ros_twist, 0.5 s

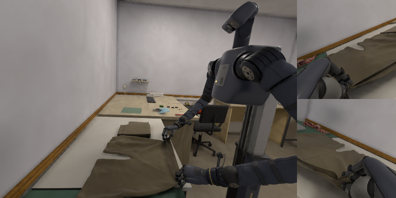R 371 -138 43, 23 47 -85, 84 35 42, 0, tips 17 48 121, 25 58 126, 3 55 125, -12 49 122, -27 51 110. L 308 218 44, 38 -38 -84, -91 2 -42, 0, tips 11 -51 120, 21 -55 126, 4 -58 128, -13 -47 122, -28 -49 109. Base. Camera 430 800 532, 10 -98 -20, -99 -11 6

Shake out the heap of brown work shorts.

right_twist: {linear: {x: -0.020, y: -0.004, z: -0.019}, angular: {x: -0.01, y: 0.02, z: -0.03}}
right_gripper: {position: 0.000}
right_thumb: {thumb_x: 0.000, thumb_y: 0.000, thumb_z: 0.000}
right_index: {index_x: 0.000, index_y: 0.000, index_z: 0.000}
right_middle: {middle_x: 0.000, middle_y: 0.000, middle_z: 0.000}
right_ring: {ring_x: 0.000, ring_y: 0.000, ring_z: 0.000}
right_little: {little_x: 0.000, little_y: 0.000, little_z: 0.000}
left_twist: {linear: {x: -0.022, y: -0.004, z: -0.021}, angular: {x: 0.00, y: 0.03, z: 0.03}}
left_gripper: {position: 0.000}
left_thumb: {thumb_x: 0.000, thumb_y: 0.000, thumb_z: 0.000}
left_index: {index_x: 0.000, index_y: 0.000, index_z: 0.000}
left_middle: {middle_x: 0.000, middle_y: 0.000, middle_z: 0.000}
left_ring: {ring_x: 0.000, ring_y: 0.000, ring_z: 0.000}
left_little: {little_x: 0.000, little_y: 0.000, little_z: 0.000}
cmd_vel: {linear: {x: 0.000, y: 0.000}, angular: {z: 0.000}}
